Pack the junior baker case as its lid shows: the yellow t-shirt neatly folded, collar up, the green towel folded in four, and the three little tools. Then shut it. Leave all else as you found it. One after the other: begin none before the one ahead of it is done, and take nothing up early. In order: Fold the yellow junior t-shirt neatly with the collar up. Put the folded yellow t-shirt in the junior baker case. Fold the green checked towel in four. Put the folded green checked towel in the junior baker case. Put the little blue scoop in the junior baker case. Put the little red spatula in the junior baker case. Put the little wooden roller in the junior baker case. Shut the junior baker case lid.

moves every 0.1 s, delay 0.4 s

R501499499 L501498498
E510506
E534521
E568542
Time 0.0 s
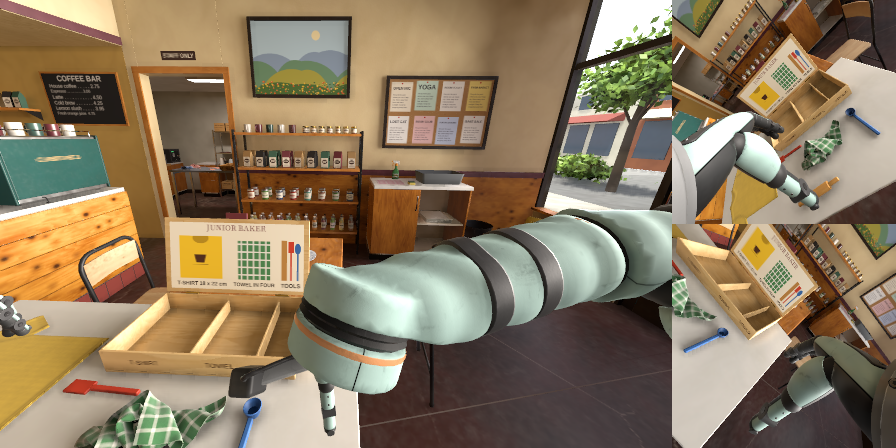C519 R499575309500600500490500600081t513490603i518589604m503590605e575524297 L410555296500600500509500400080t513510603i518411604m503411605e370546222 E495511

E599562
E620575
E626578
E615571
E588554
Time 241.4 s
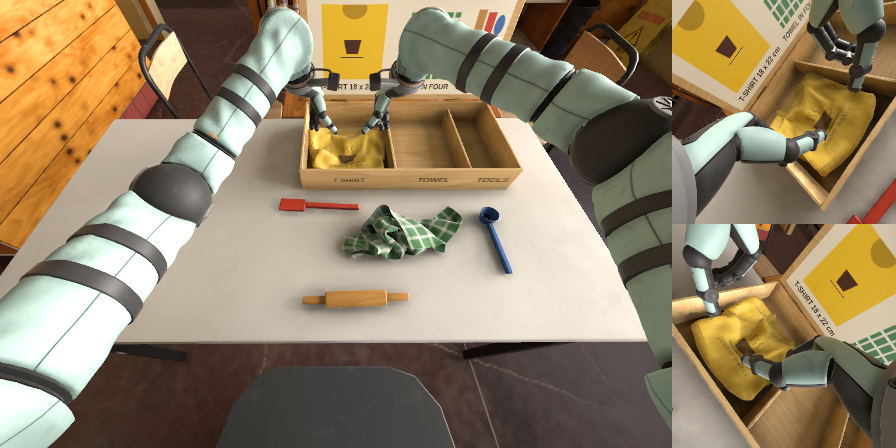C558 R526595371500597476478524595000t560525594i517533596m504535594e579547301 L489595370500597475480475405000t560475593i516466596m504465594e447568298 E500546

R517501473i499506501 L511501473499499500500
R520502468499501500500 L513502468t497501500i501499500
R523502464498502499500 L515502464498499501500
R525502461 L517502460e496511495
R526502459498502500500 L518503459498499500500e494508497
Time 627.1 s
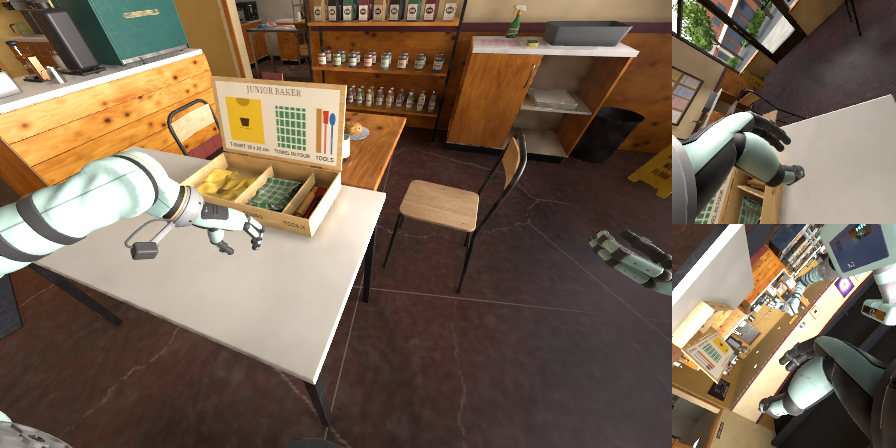C544 R597572311473497596406481473052t512508605i518572606m504572605e607614222 L452592328495599512406499466033t513482605i518437605m503437605e377559272 E517536

B538459575
B538459574
B537460572
B535463568
B531466562
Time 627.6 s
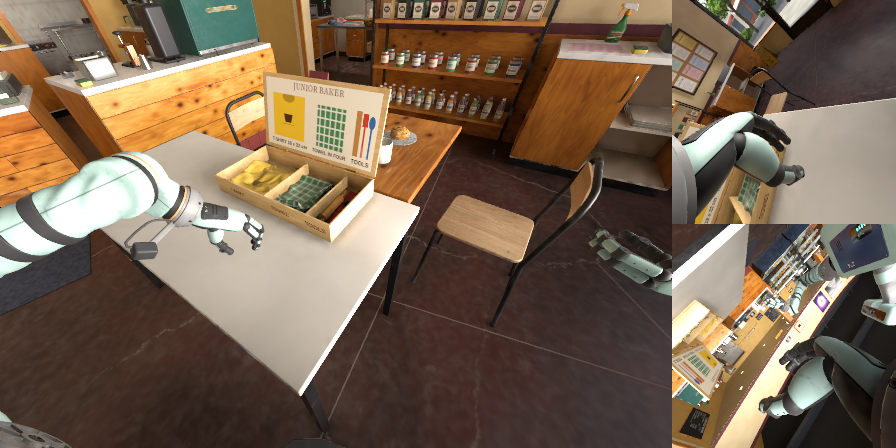C544 R597572311473497596406480473052t512508605i518572606m504572605e605614222 L451592328495599512406499466033t513482605i518437605m503437605e375559272 E517536

B527470553
B522476543
B516482533
R497497498 B510488521
B504495509
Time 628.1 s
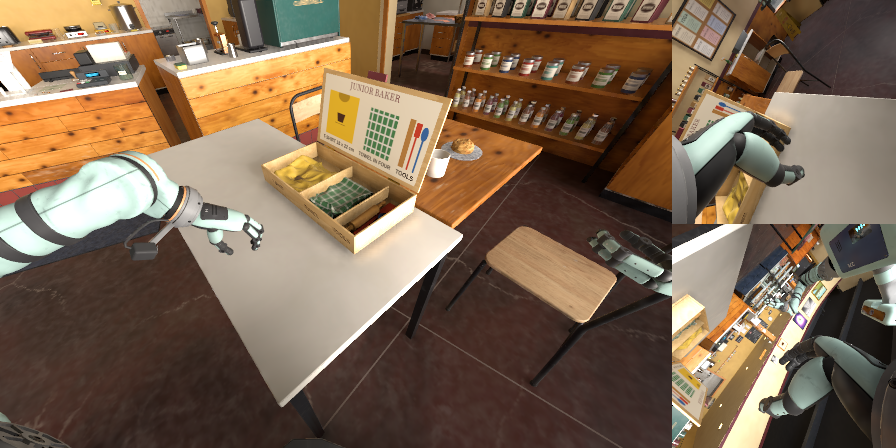C544 R596572311473497596406480473052t512508605i518572606m504572605e603614222 L451592327494599511406499466033t513482605i518437605m503437605e374559271 E517536

B505495507
B511487516
B519478527
B528471538
B535464547
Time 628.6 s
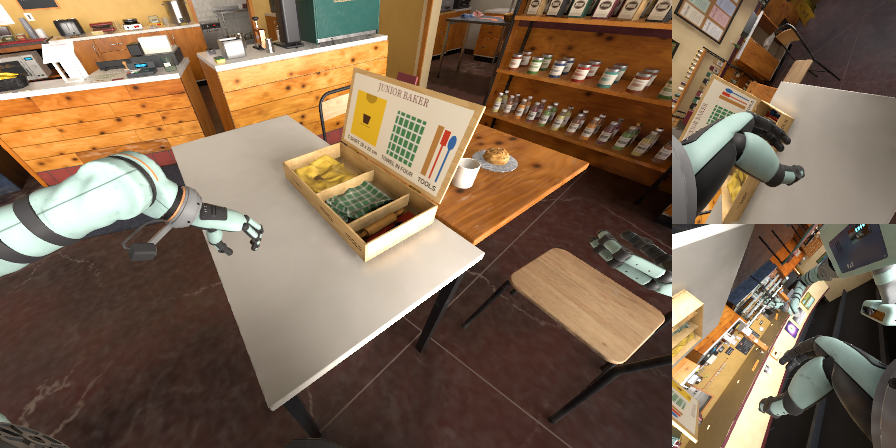C544 R596572310473497596406480473052t512508605i518572606m504572605e603614221 L451591327494599511406499466033t513482605i518437605m503437605e373559271 E517536

B539459553
B542456557
B543455559
B543456559
B540459555
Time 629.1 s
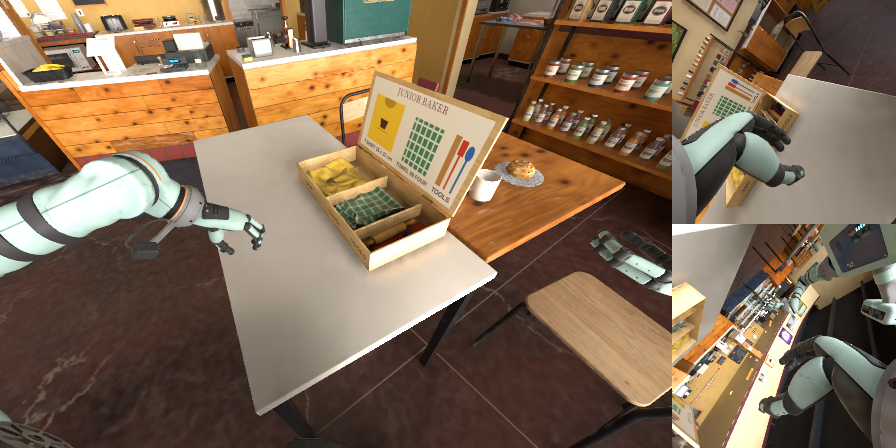C544 R597572311473497596406480473052t512508605i518572606m504572605e605614223 L451591328495599512406499466033t513482605i518437605m503437605e375559273 E517536

B536463548
B529469540
B522476531
B514485520
B506494508
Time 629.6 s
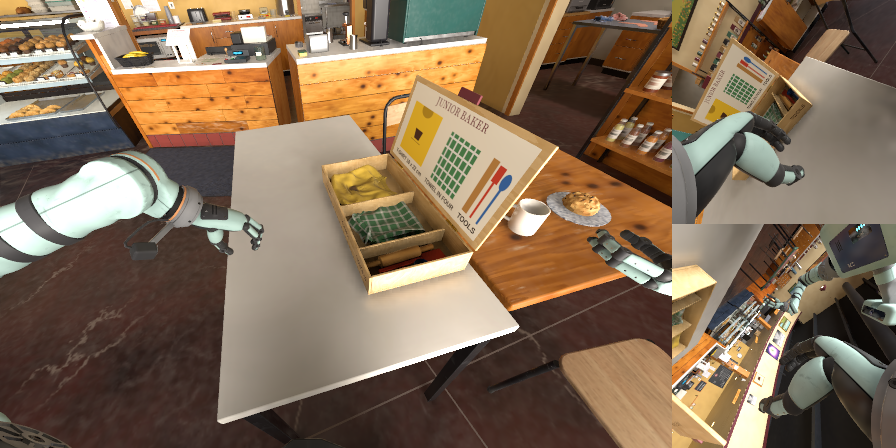C544 R596572311473497596406480473052t512508605i518572606m504572605e604614222 L451592327494599511406499466033t513482605i518437605m503437605e374559272 E517536

hold
hold
hold
hold
hold
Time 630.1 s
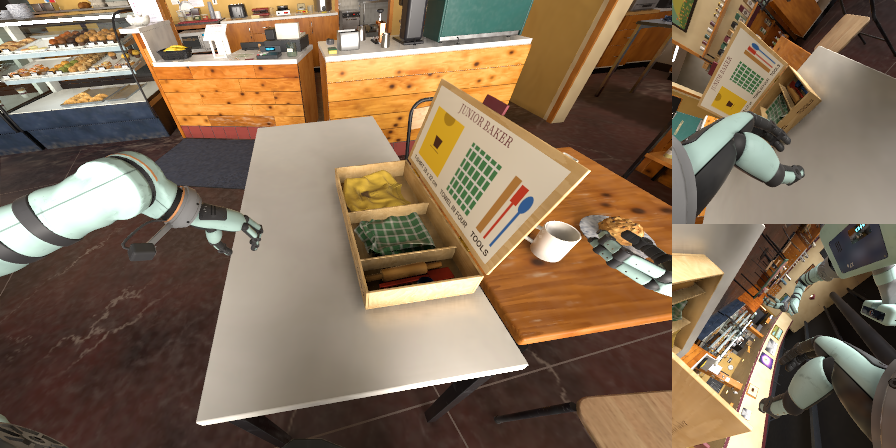C544 R596572310473497596406480473052t512508605i518572606m504572605e603614221 L450591327494599511406498466033t513482605i518437605m503437605e373559270 E517536

hold
hold
hold
R500498502t500505500i500496500m500495500
R502499506
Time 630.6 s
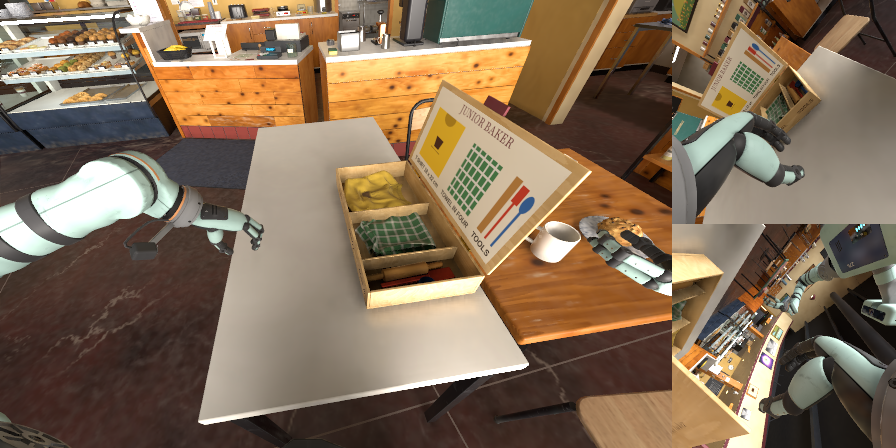C544 R597572311473497596406480473052t512508605i518572606m504572605e604614222 L451592327495599511406499466033t513482605i518437605m503437605e374559271 E517536

R503499508500500501500t500505500m500495500
R503498510t500504500i500495500m500495500
R502497512500501501500t500502500i500498500m500499500
R502497514t501508499i499494499m500497499
R502497517500501501500t500501500i500498500m500499500
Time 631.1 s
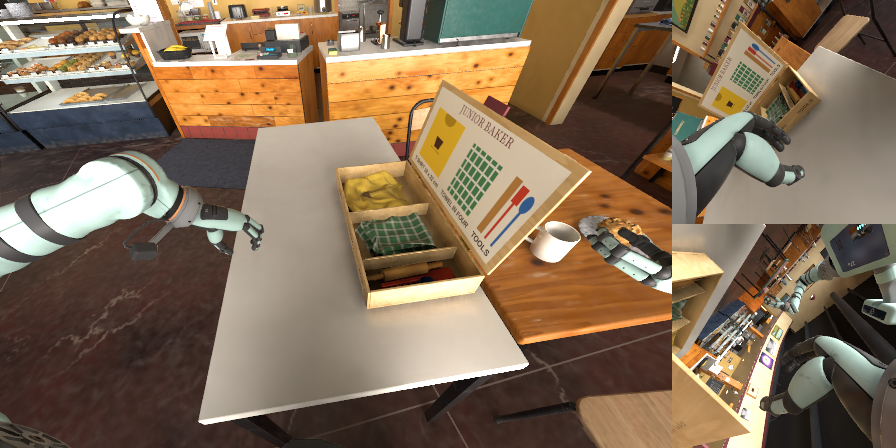C544 R597572312473497596406480473046t512511605i518569606m504568605e605614223 L451592327495599511406499466033t513482605i518437605m503437605e375559272 E517536

R502498519499501501500t500507499i500494499m500496499
R501498520499501502500t500498500i500501500m500500501
R500498521t500498500i500501500
R499499521m500501500
R498499519
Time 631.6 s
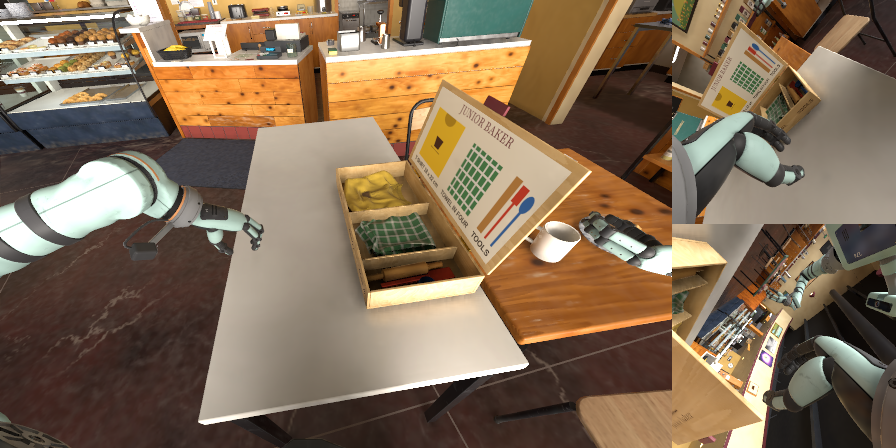C544 R598571321473497596406478473034t513517604i518563605m504564605e604612230 L451592327495599511406499466033t513482605i518437605m503437605e375559272 E517536

R498498517
R498498515
R498498512
R498499510
R498499508
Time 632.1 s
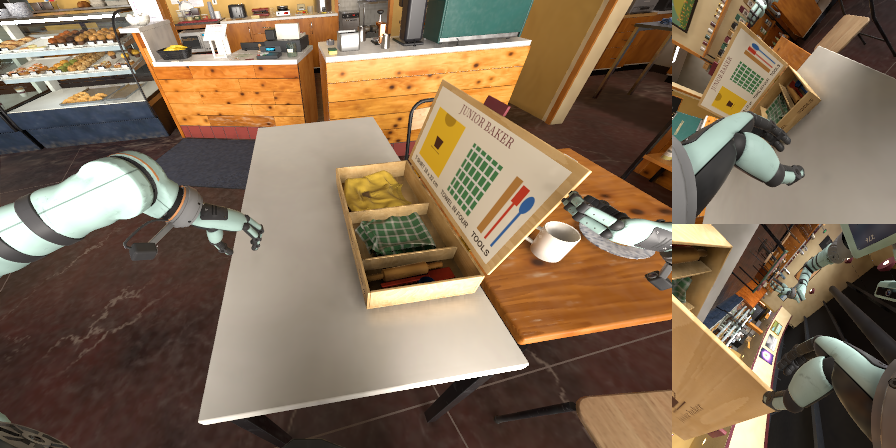C544 R598571332474497596406476474035t513516604i518563605m504563605e603608240 L451592327495599511406499466033t513482605i518437605m503437605e375559271 E517536

R499498506
hold
R500499500
hold
hold
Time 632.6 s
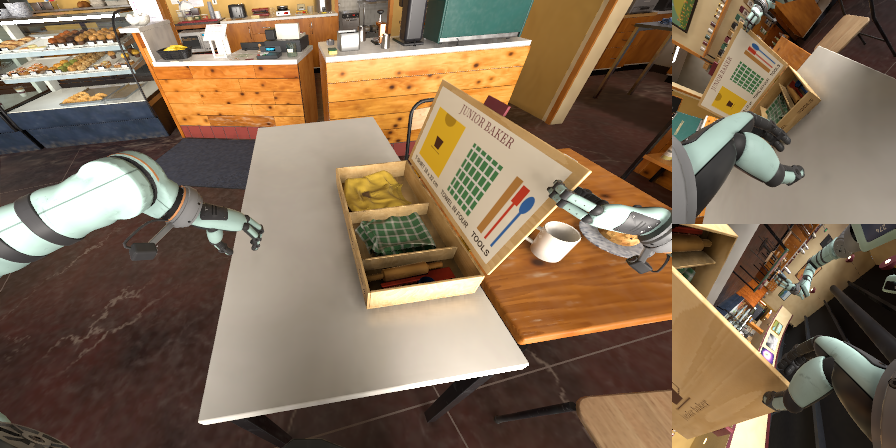C544 R597571340474497597406476474036t513515604i518563605m504563605e602606246 L451592327495599511406499466033t513482605i518437605m503437605e375559271 E517536

Rt500503500i500497500m500498500
Rt500509500i500492500m500492500
Rt500504500i500495500m500496500
Rt500505499m500499500
Rt500501500i500498500m500499500
Rt500503500i500495500m500496500
hold
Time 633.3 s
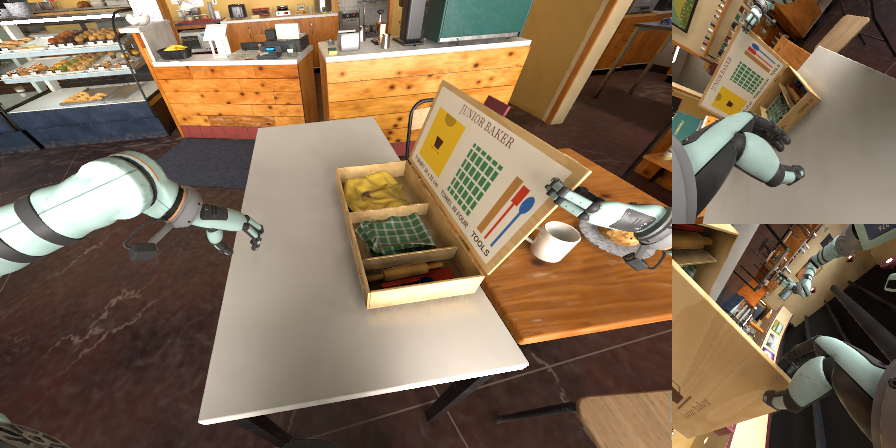C544 R597571341474497597406476474030t513518604i518560605m504561605e601605246 L451592327495599511406499466033t513482605i518437605m503437605e375559271 E517536

Rt500504500i500496500m500495500
Rt500501500i500499500m499500500
Rt500505499i500496499m500499500
Rt500499500i500499500
Rt500502500i500498500m500498500
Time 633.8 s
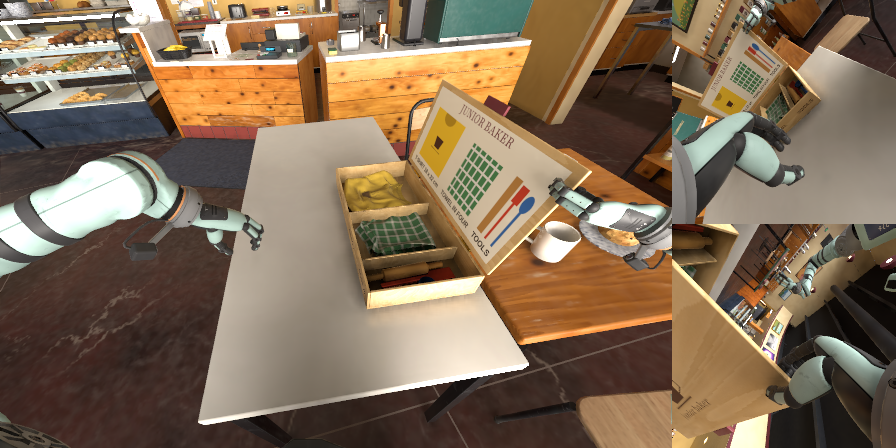C544 R597571341474497597406476474018t513524604i518553605m504555605e601605246 L451592327495599511406499466033t513482605i518437605m503437605e375559271 E517536

Rt500499500i500502500
Rt500502500i500499500
Rt500500501i500501500
hold
Ri500501500
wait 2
R499498498
R497497498501500499500
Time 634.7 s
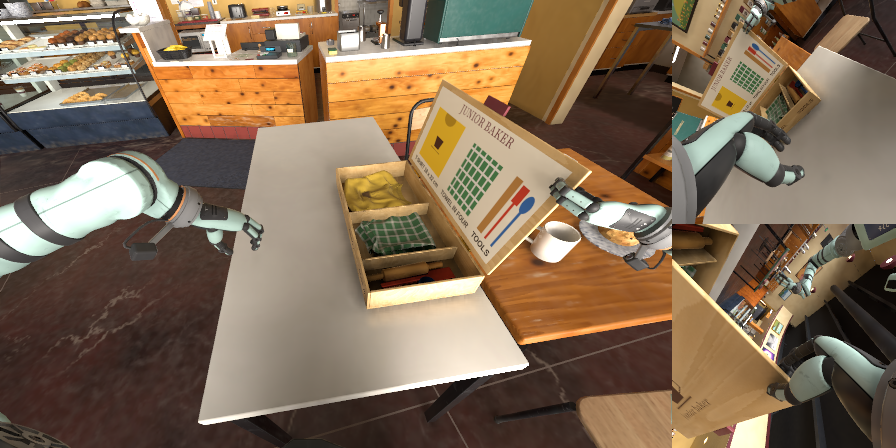C544 R597571341474497597406476474013t513526605i518552605m503553605e601605246 L451592327495599511406499466033t513482605i518437605m503437605e375559271 E517536

R495497499501500497500
R494497499500499497500t500501499
R494497499500499497500
R494497499501500497500
R494497498501500497500t499502499
R495497498
R495497498500499498500
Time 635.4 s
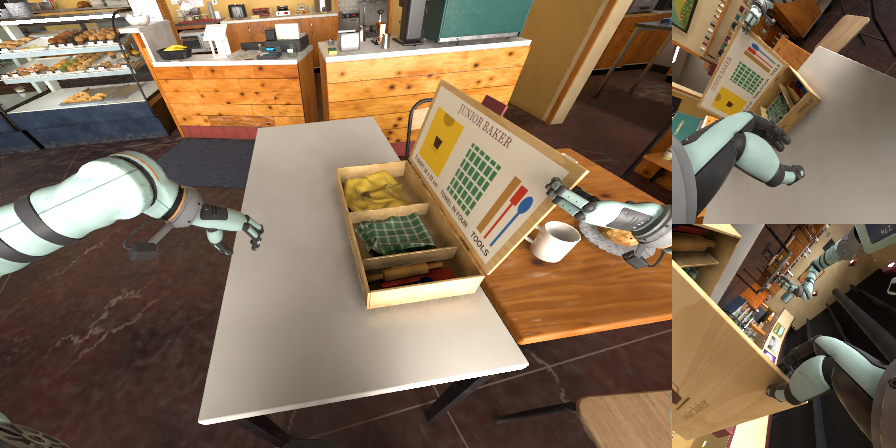C544 R594571341474498596406480474015t513525605i518552605m503553605e601605246 L451592327495599511406499466033t513482605i518437605m503437605e374559271 E517536

R494497498501499497500t500502500
R494497498501500497500
R494498498500500497500t500502500
R495498498500500497500t500502500
R495498498501499498500
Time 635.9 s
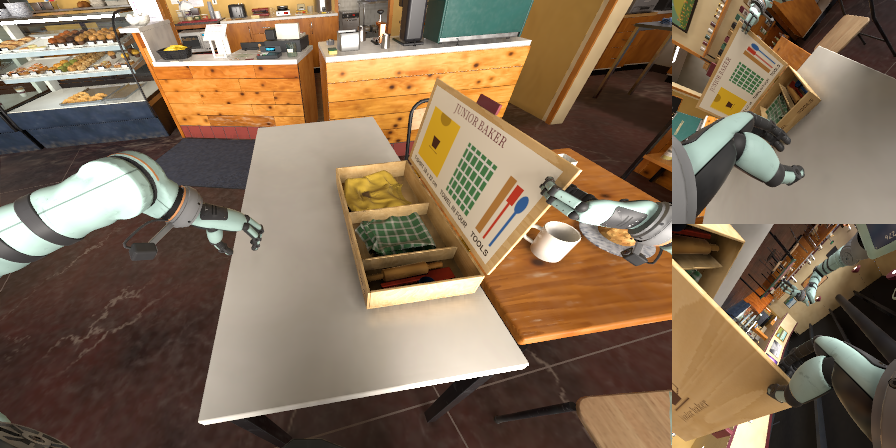C544 R591570340473498596405485473014t512526604i518552605m503553605e601605246 L451592327495599511406499466033t513482605i518437605m503437605e375559271 E517536

R494498498501499498500
R494498498500500497500
R495498498500500497500
R495498498501500498500
R494497498501499498500
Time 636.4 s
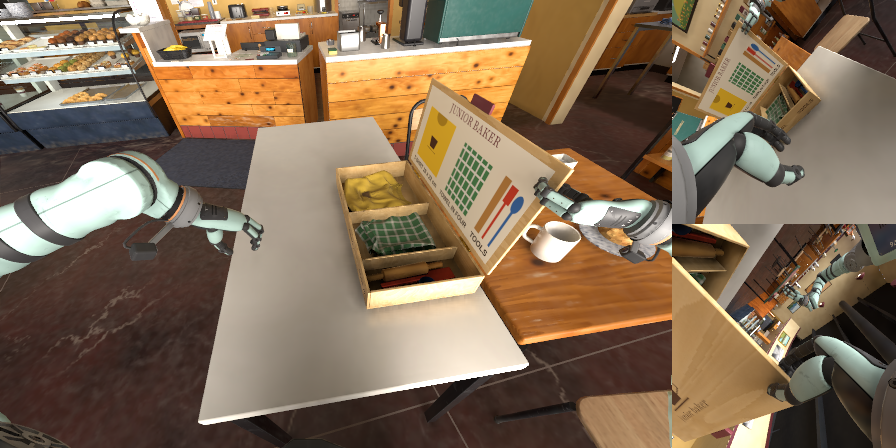C544 R588570340472498596404490472013t513527605i518552605m503553605e601606246 L451592327495599511406499466033t513482605i518437605m503437605e375559271 E517536

R494498498500499497500
R495498498500500497500
R495498498501500497500
R494498498
R494498498500499498500
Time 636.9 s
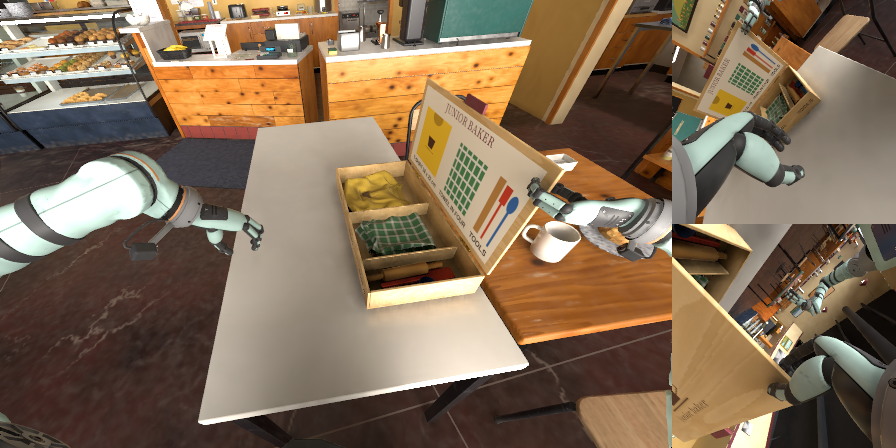C544 R585569339472499596404495472013t513527605i518552605m503553605e601606246 L451592327495599511406499466033t513482605i518437605m503437605e375559271 E517536

R495499498500500497500
R495499498501500497500t500500499
R495498498501499497500
R495498498500499497500
R494499498500500498500
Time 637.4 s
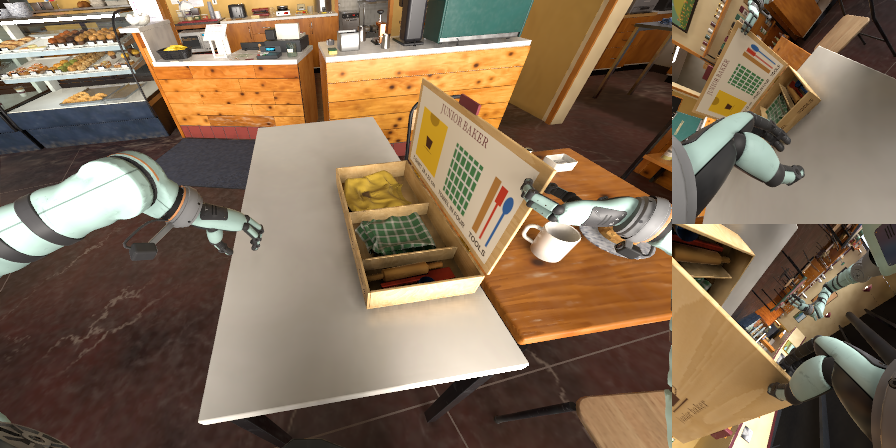C544 R582569339471500596404500471012t513527605i518552605m503553605e601606246 L451592327495599511406499466033t513482605i518437605m503437605e375559271 E517536

R494499498501500498500
R495499498501500497500
R495499498500500497500t500500501
R495499498500499497500
R495498498
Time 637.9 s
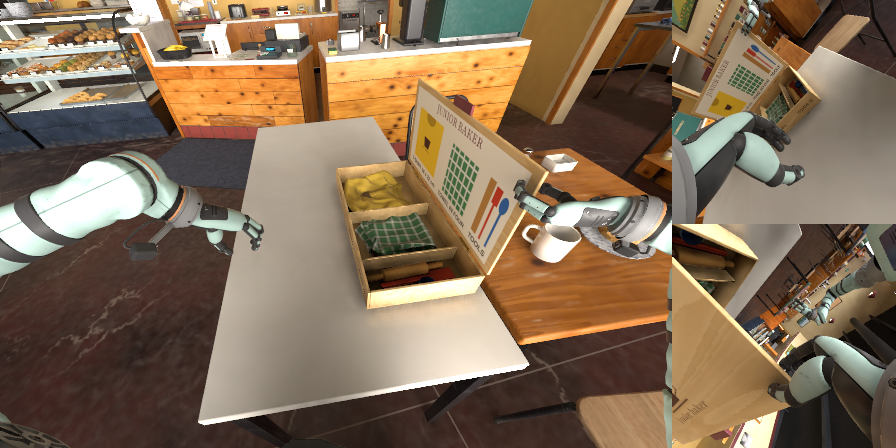C544 R579569339471501596404505471013t513527604i518552605m503553605e601606246 L451592327495599511406499466033t513482605i518437605m503437605e375559271 E517536

R495498498500500498500
R496499498500500498500
hold
hold
hold
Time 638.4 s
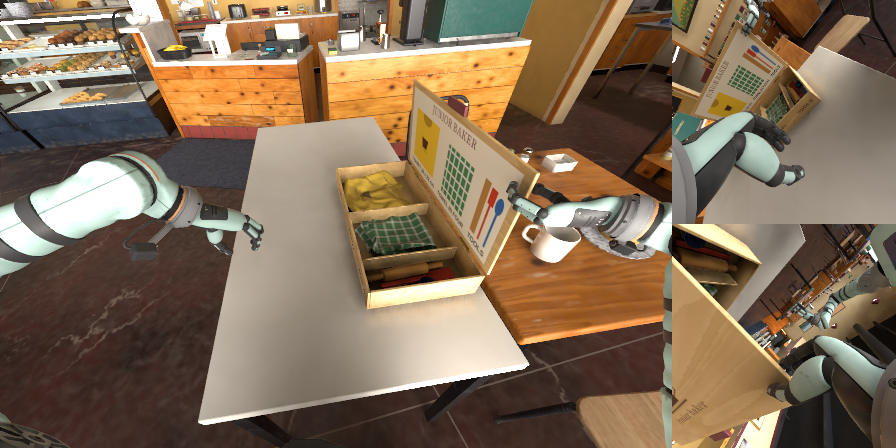C544 R576569338470502595405510470013t512527605i518552605m503553605e601606246 L451592327495599511406499466033t513482605i518437605m503437605e375559271 E517536

hold
hold
R501499499
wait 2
R497498498501500498500
R494498498501500497500
R493499498501500496500
R493500498501500496500
R492500498500499496500
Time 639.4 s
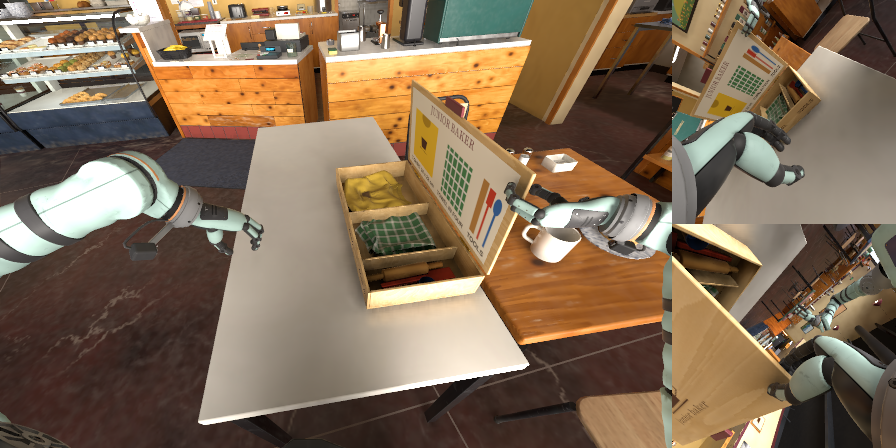C544 R576570338470502595405511470013t512527605i518552605m503553605e601606246 L451592327495599511406499466033t513482605i518437605m503437605e375559271 E517536

R492500497500499496500
R491500497501500496500
R490500498501500495500
R489501497500499494500
R488502497500499494500
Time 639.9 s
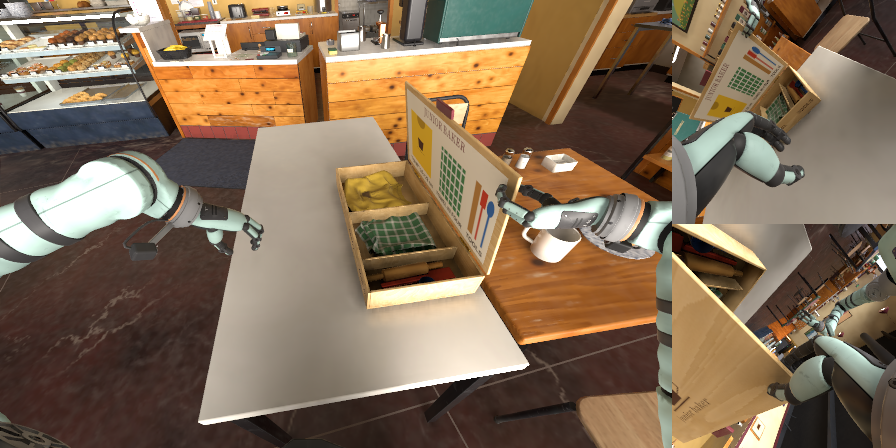C544 R572570338470503595406518470013t512527605i518552605m503553605e601606247 L451592327495599511406499466033t513482605i518437605m503437605e375559271 E517536

R487502497501499493500
R486503497501499492500
R484504497501499492500
R483505496501499492500
R483506496501499491500e494501504
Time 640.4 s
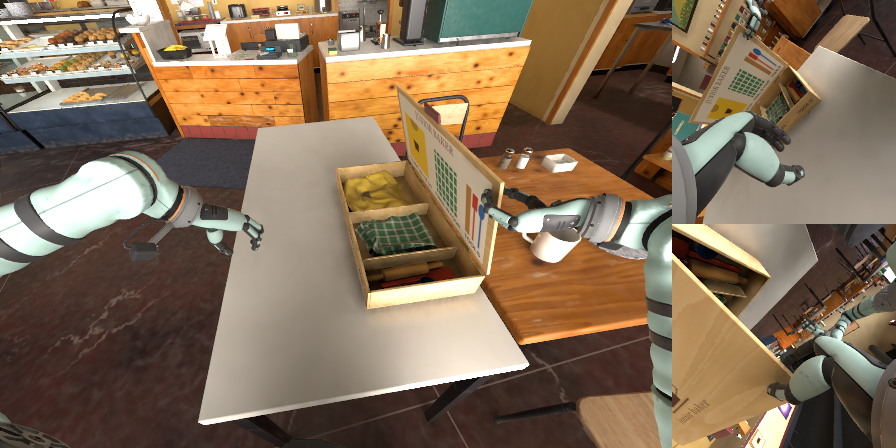C544 R566572337470505595409528470013t512527605i518552605m503553605e600606247 L451592327495599511406499466033t513482605i518437605m503437605e375559271 E517536

R482507496501499490500m500499500e494501505
R481508496501499489500e496500505
R481510496501499489500e496500505
R481511496501499489500e495500504
R481512496501499488500e494500505
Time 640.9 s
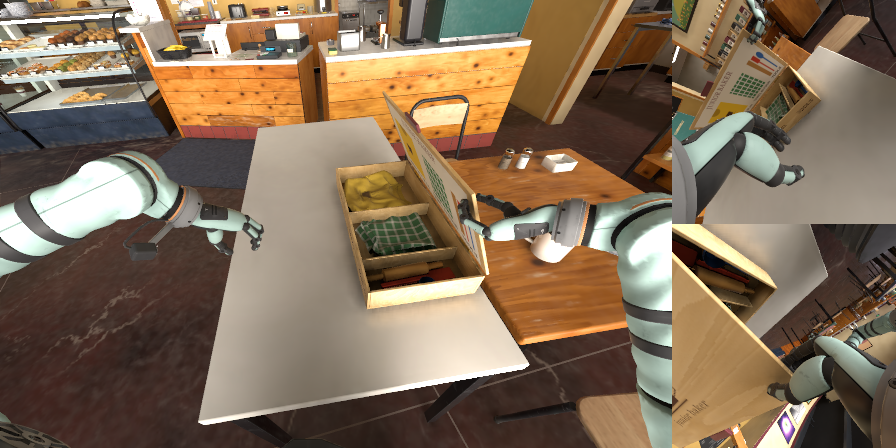C544 R557575336469508595415543469013t512527605i518552605m503553605e599606248 L451592327495599511406499466033t513482605i518437605m503437605e375559271 E517536

R481514496500499488500e494500505
R482515496500499488500m500498500e493501505
R483515496501499488500
R483516496501499488500i500498500
R484517497500499488500
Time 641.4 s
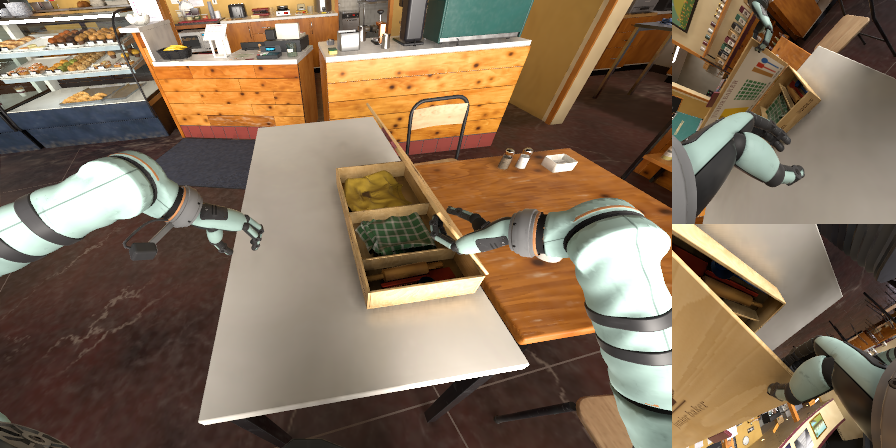C544 R546582334470512595427561469014t512527605i518553605m503553605e596607250 L451592327495599511406499466033t513482605i518437605m503437605e375559271 E517536

R486517497500499488500m501498499
R487517497500499488500i499498500
R488518497500499489500
R489517497501500490500m500498499e489505501
R490516497501500490500i500498499e489505501
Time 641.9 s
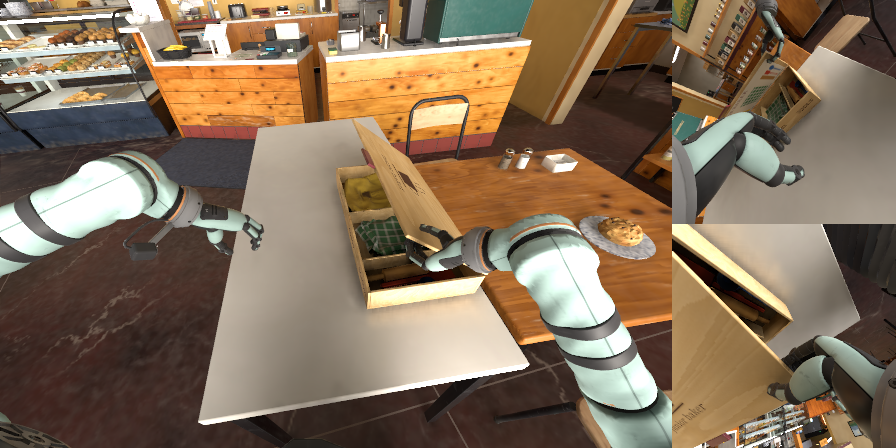C544 R536592332472518594444577469013t512527605i518553606m503553606e592608252 L451592327495599511406499466033t513482605i518437605m503437605e375559271 E517536

R492516497500499490500e492503502
R493515497500499491500m499498499
R494514498500500492500
R495513498500500492500m500498498
R496512497500500492500
